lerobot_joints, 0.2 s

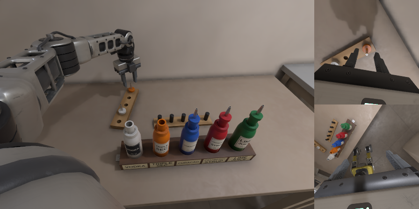R joints 158 27 -125 84 -34 102 -136, 371 -159 1302, 0 0 -100, 0 -100 0, 110. L joints 72 52 -80 43 -94 79 -114, 515 508 861, 0 -1 -100, 97 -25 0, 46. Torso joints 432. Base. Head 36 45. Camera 106 48 1307, 57 42 -71, 59 -81 0
{"right_j1.pos": 158.0, "right_j2.pos": 27.1, "right_j3.pos": -125.2, "right_j4.pos": 84.1, "right_j5.pos": -34.2, "right_j6.pos": 102.3, "right_j7.pos": -136.2, "right_grip.pos": 100, "left_j1.pos": 72.0, "left_j2.pos": 52.0, "left_j3.pos": -80.3, "left_j4.pos": 43.4, "left_j5.pos": -94.0, "left_j6.pos": 79.2, "left_j7.pos": -113.8, "left_grip.pos": 42, "t1.pos": 431.7, "forward.pos": 0.0, "left.pos": 0.0, "turn_left.pos": 0.0, "pan.pos": 36.1, "tilt.pos": 45.0}

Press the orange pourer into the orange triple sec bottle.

{"right_j1.pos": 158.0, "right_j2.pos": 27.1, "right_j3.pos": -125.2, "right_j4.pos": 84.1, "right_j5.pos": -34.2, "right_j6.pos": 102.3, "right_j7.pos": -136.2, "right_grip.pos": 100, "left_j1.pos": 71.8, "left_j2.pos": 51.7, "left_j3.pos": -80.3, "left_j4.pos": 43.2, "left_j5.pos": -94.1, "left_j6.pos": 78.8, "left_j7.pos": -113.7, "left_grip.pos": 42, "t1.pos": 431.7, "forward.pos": 0.0, "left.pos": 0.0, "turn_left.pos": 0.0, "pan.pos": 35.9, "tilt.pos": 44.9}
